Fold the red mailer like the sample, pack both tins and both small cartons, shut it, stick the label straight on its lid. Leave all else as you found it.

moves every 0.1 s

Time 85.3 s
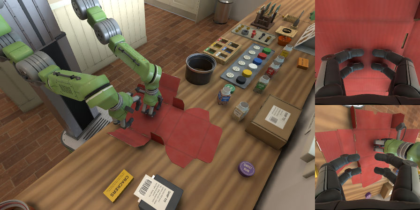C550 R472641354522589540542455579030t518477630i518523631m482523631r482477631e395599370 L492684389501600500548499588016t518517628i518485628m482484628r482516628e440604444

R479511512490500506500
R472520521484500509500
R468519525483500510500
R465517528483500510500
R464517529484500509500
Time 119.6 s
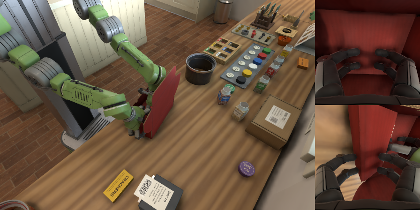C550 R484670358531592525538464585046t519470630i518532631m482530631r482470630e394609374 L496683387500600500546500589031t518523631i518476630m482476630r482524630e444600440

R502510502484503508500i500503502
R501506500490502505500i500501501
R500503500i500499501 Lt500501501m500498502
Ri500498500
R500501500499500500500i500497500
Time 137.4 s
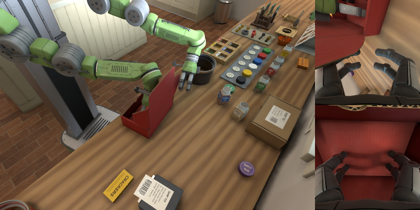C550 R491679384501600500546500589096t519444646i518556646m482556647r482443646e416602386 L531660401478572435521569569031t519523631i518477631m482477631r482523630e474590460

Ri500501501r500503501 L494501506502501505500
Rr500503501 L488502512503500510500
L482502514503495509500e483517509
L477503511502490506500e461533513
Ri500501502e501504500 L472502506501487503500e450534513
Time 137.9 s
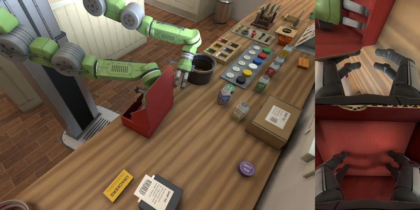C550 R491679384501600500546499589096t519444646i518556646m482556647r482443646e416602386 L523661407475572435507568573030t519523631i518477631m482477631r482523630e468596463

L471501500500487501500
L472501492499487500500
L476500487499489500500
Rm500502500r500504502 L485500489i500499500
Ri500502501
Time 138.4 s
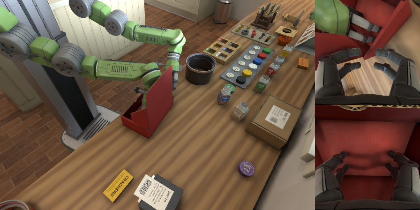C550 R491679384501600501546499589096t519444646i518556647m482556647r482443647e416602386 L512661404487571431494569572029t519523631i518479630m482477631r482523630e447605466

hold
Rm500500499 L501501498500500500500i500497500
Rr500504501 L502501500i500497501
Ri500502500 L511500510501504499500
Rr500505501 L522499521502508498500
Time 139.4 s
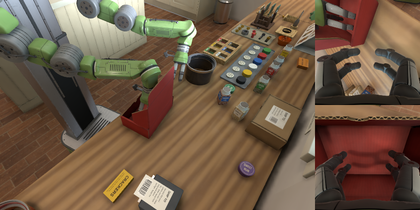C550 R489676384499600500548500588098t519444646i518558647m482556646r482447648e412603387 L522659420481579442509560579031t519523630i518476631m482477631r482523630e457600469

R473453498500504500500r500497499 L485492518515509495500
R468458490501503500500 L485493518515509495500
R468465481502502500500i500499500 L487495519515510495500
R466476472503502500500 L489495518515510495500
R464485466504502501500 L489496517515509495500
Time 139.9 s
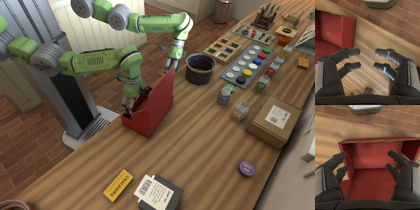C550 R473656376501600502552497585096t519444647i518556647m482556646r482445647e398601385 L515656431482594471530534589030t519523630i518477631m482477631r482523630e451598467

R462491461505503501500 L489496517516509495500
R463492459505503500500 L489495517515508496500
R465495458505503500500 L492496511509505498500
R469497456505503500500 L496498505503502499500
R473500454505503500500
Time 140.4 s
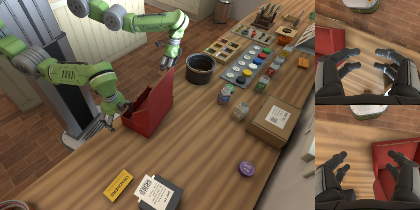C550 R456653355502599512557489582096t519444647i518556647m482556646r482444647e386600380 L512655438485598488540517590030t519523630i518477631m482477631r482523630e447598466

R478502453505503500500
R484505452504503500500
R490506453504502500500
R494504469502501500500
L498500500
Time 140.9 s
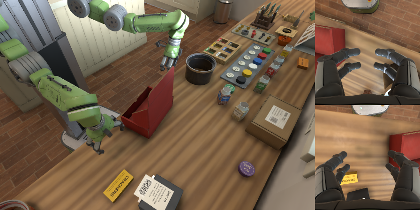C550 R450655334503598519559483579096t519444647i518556647m482556646r482444647e388599370 L512655437485598488539517590030t519523630i518477631m482477631r482523630e447599466

hold
R499499502
hold
hold
R499500500
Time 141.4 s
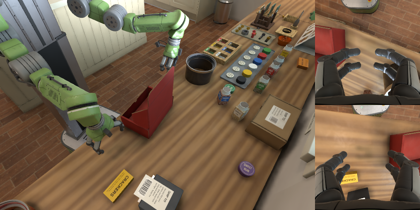C550 R450655334503598519559484579096t519444647i518556647m482556646r482444647e388600370 L512655438485598488540517590030t519523630i518477631m482477631r482523630e447599466

L499499501
hold
hold
hold
hold
Lt500502502i500498502m500498502r500502502
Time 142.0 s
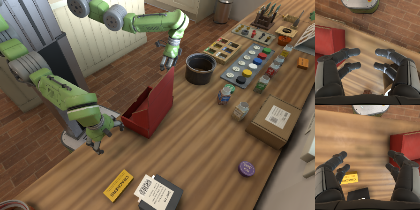C550 R450655334503598518560484579096t519444647i518556647m482556646r482444647e388600370 L512655438485598488539517590031t519523631i518477631m482477631r482523630e447599466

Lt500511510i500488511m500487511r500513511
Lt500528516i500469516m500469516r500531517
Lt500538514i500461514m500461514r500539514
Lt500538506i500466506m500466506r500534506
Li500476499m500477500r500523500
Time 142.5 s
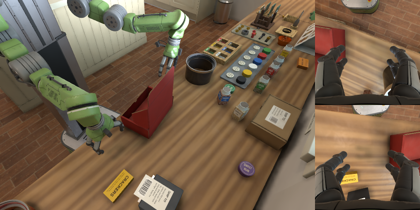C550 R450655334503598518560484579096t519444647i518556647m482556646r482444647e388600370 L512655438485598488539517590108t519562648i518438648m482438648r482561648e447599466

Lt500512499m500488499r500513499
Li500494499m500494499r500506499
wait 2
Rt500499500i500501500m500501500r500499500
Rt500495501i500505501m500506501r500494501
Rt500488501i500512501m500512501r500488501
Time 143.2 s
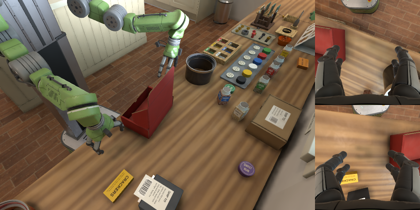C550 R450655334503598518560484579097t519443647i518556647m482556646r482444647e388600370 L512655438485598488539517590126t519574647i518426647m482426647r482574647e447599466

Rt500488501i500515500m500515501r500485500
Rt500489499i500512499m500512499r500488499
Rt500493499m500507499r500493499
hold
Ri500501500m500501500
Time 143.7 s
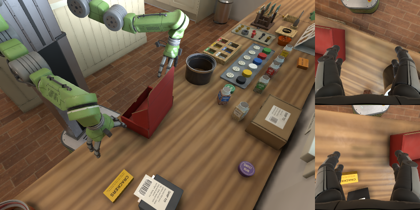C550 R450655334503598518560484579126t519427647i518573647m482573646r482426646e388600370 L512655438485598488539517590126t519574647i518426647m482426647r482574647e447599466

hold
R500500497500505500500t499508500i500494500m500493500r500506500 Lt499495500i500506500m500506500r500494500
R502501491499512500500t499513500i500488500m500488500r500512500 Lt499489500i500511500m500511500r500489500
R503502486499517500500i500488500m500488500r500512500 Lt500489500i500512500m500512500r500488500
R503503485498519499500t500509500i500489500m500489500r500511500 Lt500491500i500511500m500511500r500489500
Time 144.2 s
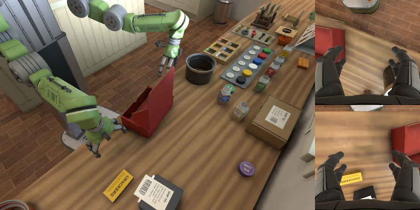C550 R451655332504598517568484572113t518436647i518565647m482565647r482435647e388600369 L512655438485598488539517590116t518566647i518434647m482434647r482566647e447599466

R504503485498519499500t500506500i500489500m500488500r500511500 Lt500494500i500511500m500511500r500489500
R504503485498519500500t500505500i500489500m500488500r500512500 Lt500495500i500511500m500511500r500489500
R504502485498519500500t500505500i500489500m500488500r500511500 Lt500495500i500511500m500511500r500489500
R504502485498519499500t500506500i500489500m500488500r500511500 Lt500494500i500511500m500511500r500489500
R504502486498519499500t500507500i500490500m500495500r500510500 Lt500492499i500509500m500504500r500496500
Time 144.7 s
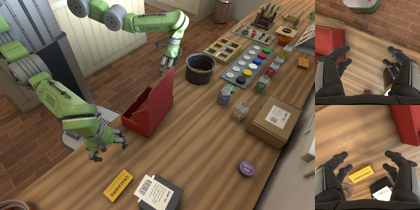C550 R454657323511599512590486542085t518447647i518548647m482546647r482453647e390600367 L512655438485598488539517590087t518555647i518452647m482452647r482548647e447599466

R503503486498519500500t500508500i500496500m500495500r500505500 Lt500492500i500504500m500504500r500495500
R504502485498519500500t500509500i500496500m500497500r500504500 Lt500491500i500503500m500504500r500496500
R504502485498519500500t500498500i500498500m500498500 Lt500502500i500503500m500503500r500497500
R504502485498519500500t500501500i500491499m500492499r500509499 Lt500498499i500510499m500509499r500491499
R504502485498519499500i500499500m500499500r500501500 Li500501500m500501500r500499500
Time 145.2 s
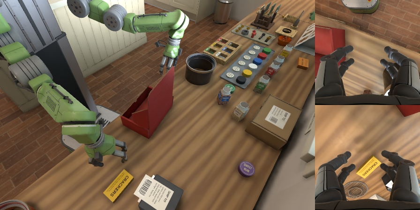C550 R456659315513599505599487510072t518453647i518540647m482541647r482460647e391599364 L512655438485598488539517590073t518548647i518459647m482458647r482542647e447599466

R504502485498519499500t500505500r500499500 Lt500495500
R504502486498519500500t500505499 Lt500499500i500498500m500499500r500501500
R504503486498519500500t500501500i500500499m500499500r500499500 Lt500497500i500498500m500499500r500502500
R505502485498519499500t500503499i500493499m500493499r500506499 Lr500501500
R504503486498519499500t500502500i500501500m500501500r500499500 Lm500499500
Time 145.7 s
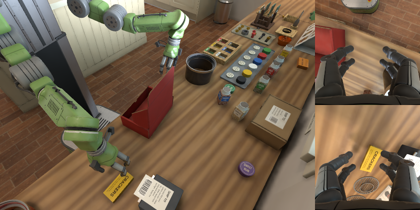C550 R459661307514599498597486479066t518457647i518539646m482540647r482460647e394598361 L512655438485598488539517590068t518544646i518459647m482459647r482541647e447599466

R504502486498519500500t500502500m500502500
R504502486498519500500
R504502485498518500500
R504511487498516500500
R503525490499513499500e508507493
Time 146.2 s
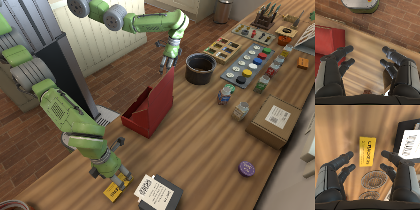C550 R462663298511599490583485447065t518460646i518541647m482540646r482459647e398597357 L512655438485598488539517590068t518542646i518459647m482458647r482542647e446599466

R501528495499508499500e505511496 Le502501499
R500516498499504500500
hold
hold
hold
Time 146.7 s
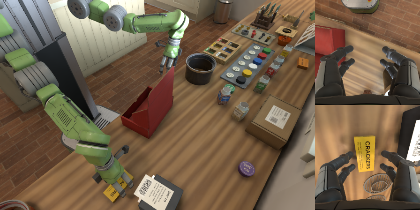C550 R462671297511599489579485440065t518460646i518541647m482540646r482459647e399600356 L512655438485598488539517590068t518542646i518459647m482458647r482542647e446599466

hold
R499509500t500503500i500497500m500497500r500503500
R499517500t500505500i500495500m500495500r500505500
R499518500500499500500t500505500
R499512500t500505500i500495500m500495500r500505500
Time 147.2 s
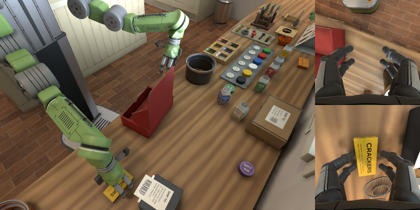C550 R462676297511599489579485441057t518464646i518537647m482536646r482463647e400601356 L512655438485598488539517590068t518542646i518459647m482458647r482542647e447599466

R499506501t500505500i500495500m500495500r500505500
R499501501t500505500i500495500m500495500r500505500
Rt500505500i500495500m500495500r500505500
Rt500501500i500497500m500498500r500503500
Rt500505499i500492498m500492498r500508498
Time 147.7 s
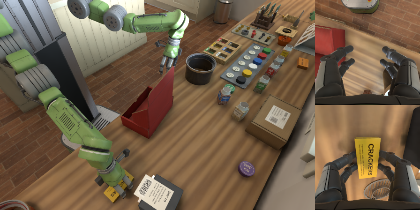C550 R462678297511599489579485441050t518468647i518533647m482533647r482467647e400601355 L512655438485598488539517590068t518542646i518459647m482458647r482542647e447599466

R499496501t500508498i500486497m500487497r500513497
R499477501t500509498i500485497m500486497r500514497
R499458504500499500500t500509498i500487497
R497454516500493500500m500488498
R494465529500487500500
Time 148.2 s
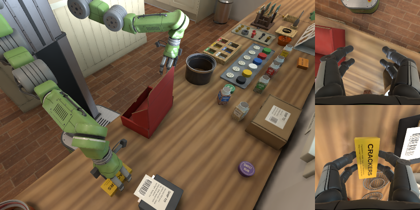C550 R462665299511599489581484444047t518469646i518531646m482531646r482468646e398599358 L512655438485598488539517590068t518542646i518459647m482458647r482542647e446599466

R492478538500483500500
R491488541500482500500
R491493543501481501500
R491494542501481501500
R491494542501480501500
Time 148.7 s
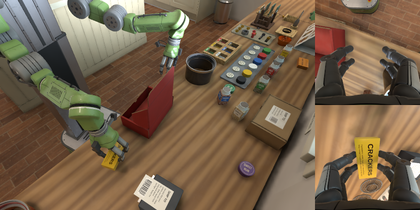C550 R457658322514599493596484475047t518469646i518531646m482531646r482468646e388601371 L512655438485598488539517590068t518542646i518459647m482458647r482542647e447599466

R491494543501480500500
R491493543501481500500
R491493543501481501500
R491494542500480501500
R492494542501480500500
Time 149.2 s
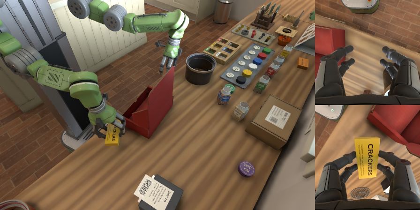C550 R454655341515599498599485506047t518469646i518531646m482531646r482468646e378601381 L512655438485598488539517590068t518542646i518459647m482458647r482542647e447599466

R496495542501480500500
R502495541501481500500
R514497539501481501500
R524499536501481501500
R530500535501480500500
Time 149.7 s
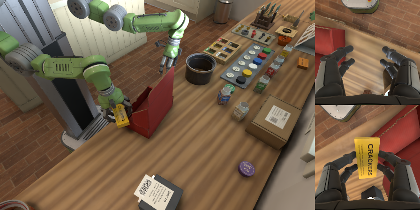C550 R460654364514599504590486542047t518469646i518531646m482531646r482468646e377601384 L512655438485598488539517590068t518542646i518459647m482458647r482542647e447599466

R532500535501481500500
R532499534500481500500
R532499534500481499500
R531499535501481499500
R531499534501481499500
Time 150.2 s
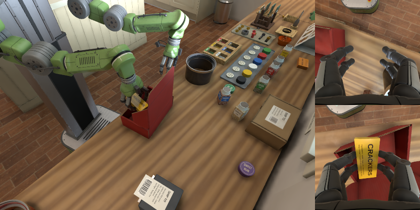C550 R477654382511599509570486570047t518469646i518531646m482531646r482468646e391599385 L512655438485598488540517590068t518542646i518459647m482458647r482542647e447599466

R530500532500481500500
R528504527500482500500
R527516515501486499500
R524530502501491499500
R515543497500495499500
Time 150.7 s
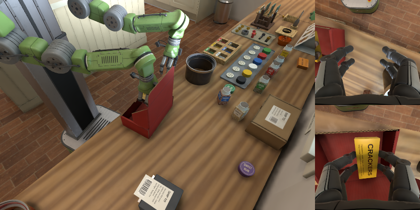C550 R491663391508599512550486585047t518469646i518531646m482531646r482468646e407598387 L512655438485598488539517590068t518542646i518459647m482458647r482542647e447599466

R505548497
R498541498
R497527498
R498513498
hold
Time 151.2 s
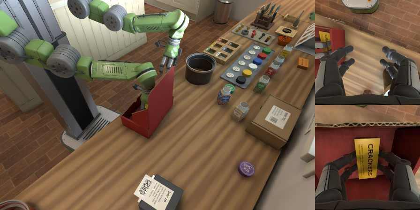C550 R492678390509599512550485586047t518469646i518531646m482531646r482468646e410603386 L512655438485598488539517590068t518542646i518459647m482458647r482542647e446599466

hold
hold
Rt500504499i500494499m500494499r500507499 L500498512501492500500
Rt500499500i500499500m500499500r500500501 L501496524502485500500
Ri500501500m500501500r500499500 L502495530503481500500
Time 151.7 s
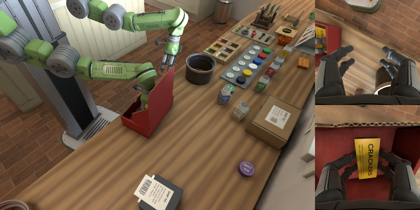C550 R492677390509599512550485586049t518468646i518532646m482532646r482467647e410603386 L512654444487598487527516595068t518542646i518459647m482458647r482542647e445599468

R498501500t500498500i500501500m500501500r500498500 L503496530503480500500
Rt500498500i500502500m500502500r500498500 L503496530503480500500
R498497500t500497500i500502500m500502500r500497500 L503495529503481500500
R497478500t500492500i500507500m500508500r500492500e497498500 L502495529503481500500
R495456500m500507500r500493500e494495500 L502496530503480500500
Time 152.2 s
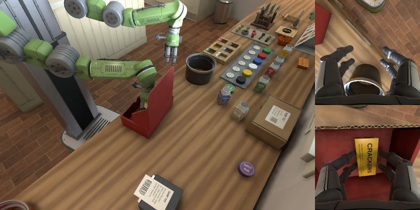C550 R491672390509599512550485586059t518462646i518537647m482537646r482462647e409603387 L515652460491599488492511599068t518542646i518459647m482458647r482542647e443597473

R484449499r500496500 L501495530503480499500
R470456496t500499500 L501495529503481499500
R459469486 L502495529503481500500
R454479474 L502495529503481500500
R453487467 L502495529503481500500
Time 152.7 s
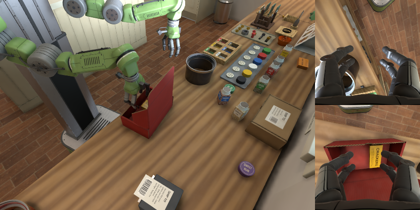C550 R477655385510599512550485586065t518459646i518540646m482540646r482459647e394602386 L516650474495599490461507592068t518542646i518459647m482458647r482542647e442596478

R456489468 L502496529503480499500
R471493479 L503495529503480499500
R487497492 L503496529503481500500
L503496530503481500500
L503496530503481500500
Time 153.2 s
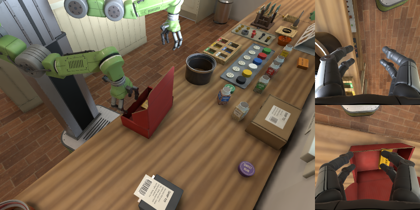C550 R465652377509599512550485585065t518459646i518540646m482540646r482459647e384602384 L518649491498600494429503571068t518542646i518459647m482458647r482542647e443594482

L503495529503481499500
R499499499 L503495529503480499500
L502495528503480500500
L502494529503481500500
L502495529503481500500
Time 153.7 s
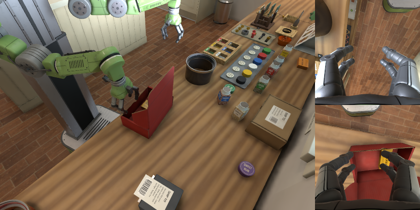C550 R465652376509599512550485585065t518459646i518540646m482540646r482459647e384602384 L520646506500600498409501542068t518542646i518459647m482458647r482542647e446591486

L502496527503482499500
L501497517502488499500
hold
L499498500
hold
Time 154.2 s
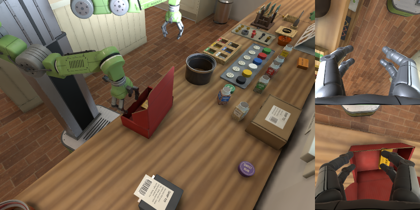C550 R465652377509599512550485585065t518459646i518540646m482540646r482459647e384602384 L521646513500600500404500528068t518542646i518459647m482458647r482542647e447590489

hold
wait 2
R498499499 L498498499
L498498499
hold
hold
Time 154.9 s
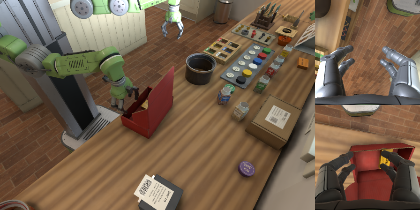C550 R465652376509599512550485585065t518459646i518540646m482540646r482459647e384602384 L521645512500600500404500529068t518542646i518459647m482458647r482542647e447590489

hold
B500502499
B499505497
B498509494
B497512492
B497516490
